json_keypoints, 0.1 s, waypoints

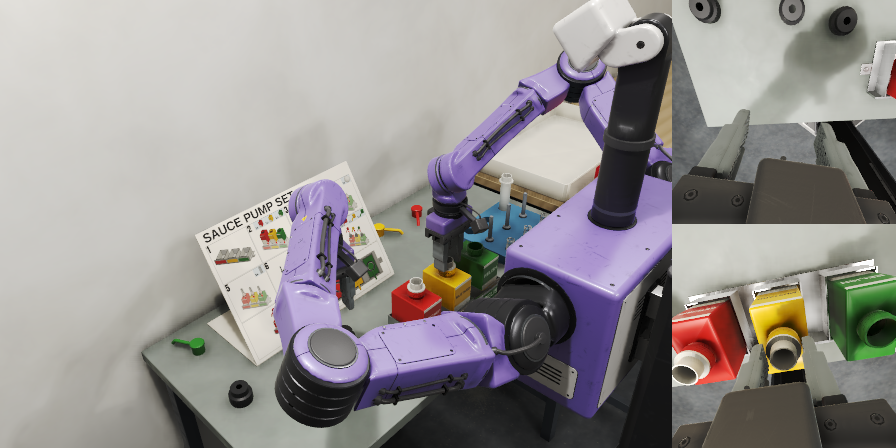R 384 -49 137, 0 0 -100, -2 -100 0, 37. L 387 290 219, 0 0 -100, -26 -97 0, 68. Base. Camera -245 817 925, 63 -56 -54, -69 -72 -7
{"right": {"points": [383.7, -49.2, 257.3, 384.4, -20.7, 137.4, 383.0, -77.5, 137.3]}, "left": {"points": [387.1, 290.3, 339.3, 375.6, 247.6, 219.4, 398.4, 332.5, 219.2]}, "base": [0.0, 0.0, 0.000]}

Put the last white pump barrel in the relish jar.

{"right": {"points": [385.3, -52.4, 287.7, 385.1, -24.5, 167.6, 384.2, -81.3, 167.8]}, "left": {"points": [387.1, 291.2, 339.3, 376.4, 248.1, 219.5, 398.1, 333.2, 219.1]}}
